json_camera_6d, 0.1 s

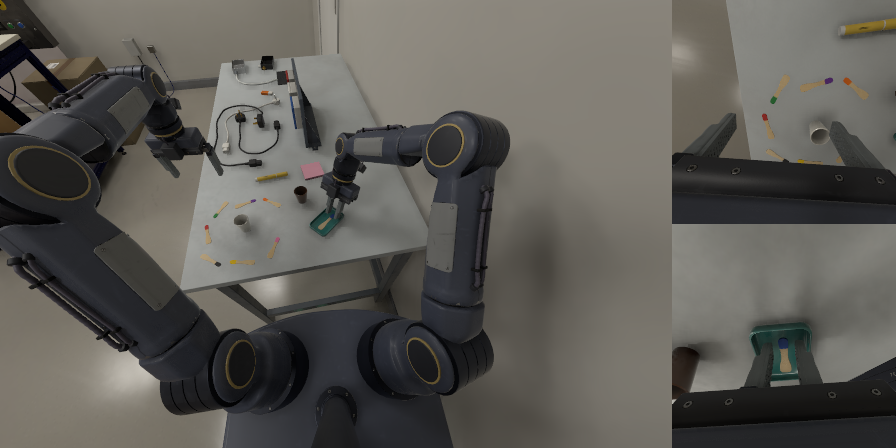R -9 -39 735, -23 75 62, 78 53 -35, 25. L -386 -146 624, 0 55 83, 100 -6 4, 110. Camera 618, 0 -55 -84
{"right": {"position": [-0.009, -0.039, 0.735], "rotation": [0.588, -0.404, 0.700, 0.776, 0.525, -0.349], "gripper": 0.025}, "left": {"position": [-0.386, -0.146, 0.624], "rotation": [-0.077, -0.832, 0.549, 0.997, -0.064, 0.042], "gripper": 0.110}}

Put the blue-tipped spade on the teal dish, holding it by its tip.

{"right": {"position": [-0.009, -0.050, 0.715], "rotation": [0.588, -0.405, 0.701, 0.776, 0.526, -0.348], "gripper": 0.025}, "left": {"position": [-0.386, -0.146, 0.624], "rotation": [-0.077, -0.833, 0.548, 0.997, -0.064, 0.042], "gripper": 0.110}}
